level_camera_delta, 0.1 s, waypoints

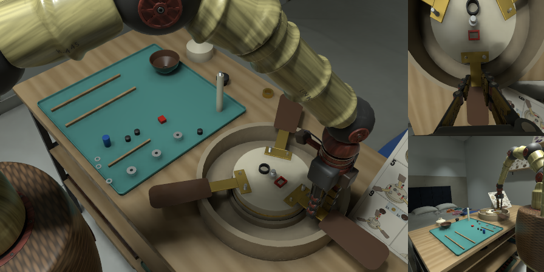R 246 782 494, 0 100 1, 74 0 67, 27. Base. Camera 868, -1 74 67, 100 1 0

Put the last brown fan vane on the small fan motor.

R500501500500501500517 B500500500
